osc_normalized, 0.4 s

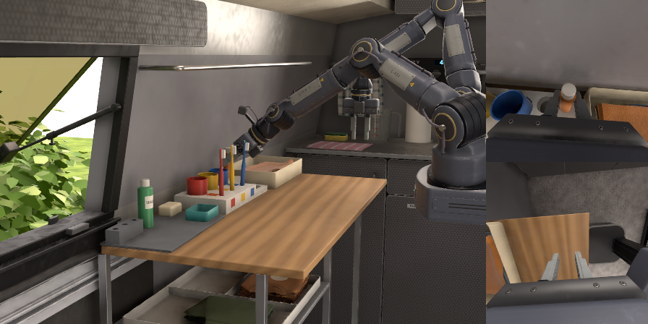R 392 -284 982, 0 0 -100, -100 0 0, 30. L 746 -2 919, 76 0 -65, -1 -100 -1, 26. Base. Camera 9 1850 1239, 34 -93 -16, -94 -35 0

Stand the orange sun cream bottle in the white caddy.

[0.000, 0.000, 0.000, 0.000, 0.000, 0.000, 0.45, -0.001, -0.001, -0.081, 0.000, 0.000, 0.000, 0.59, 0.000, 0.000, 0.000]
